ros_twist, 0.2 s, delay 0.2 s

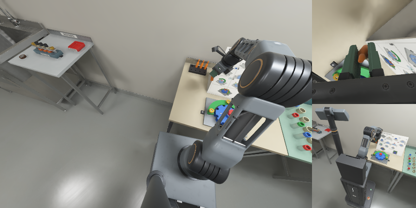R 556 -67 168, 17 18 -97, 78 -62 2, 17. Base. Head 12 60. Camera 5 180 638, 49 10 -87, 21 -98 0

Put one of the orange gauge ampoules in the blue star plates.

twist: {linear: {x: -0.178, y: -0.159, z: -0.024}, angular: {x: 0.21, y: 0.09, z: 1.07}}
gripper: {position: 0.011}
cmd_vel: {linear: {x: 0.000, y: 0.000}, angular: {z: 0.00}}
head: {pan: 0.00, tilt: 0.00}
